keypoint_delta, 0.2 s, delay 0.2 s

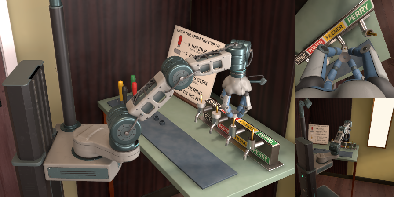R 327 821 1443, 0 100 0, -77 0 -63, 32, tips 0 -26 156, 26 0 156, 0 25 156, -26 0 156. Base. Camera 1011, -1 46 89, 100 2 0

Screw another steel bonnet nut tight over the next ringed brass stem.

R500507500489499491512499510t500509497i486500494m500485494r514500494 B500500500
